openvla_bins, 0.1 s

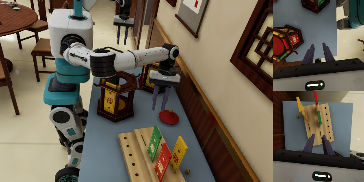R 99 77 890, -15 93 33, -99 -14 -5, 32. L -103 -333 1327, -14 81 57, -99 -6 -16, 35. Base. Camera 834, 15 -81 -57

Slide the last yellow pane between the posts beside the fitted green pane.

139 139 116 130 119 121 64 128 128 128 128 128 128 69 128 128 128
